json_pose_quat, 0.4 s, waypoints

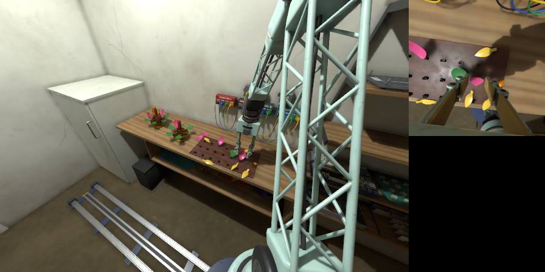R 584 -274 68, -5 3 -100, -75 -66 2, 52. Base. Head -20 37. Camera 62 181 682, 75 -27 -60, -34 -94 0
{"arm": {"position": [0.584, -0.274, 0.068], "rotation": [0.003, -0.910, 0.414, 0.028], "gripper": 0.052}, "base": [0.000, 0.000, 0.000], "head": [-0.344, 0.640]}

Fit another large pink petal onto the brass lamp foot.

{"arm": {"position": [0.584, -0.274, 0.064], "rotation": [0.003, -0.910, 0.414, 0.026]}}
